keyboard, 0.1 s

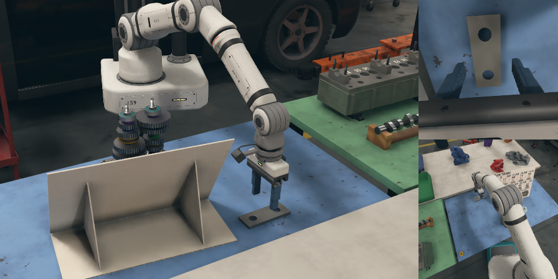R 156 840 1228, -1 100 0, -53 0 85, 65. Base. Camera 902, 1 48 88, 100 -2 0

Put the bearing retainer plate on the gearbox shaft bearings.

> d1 f11 s2
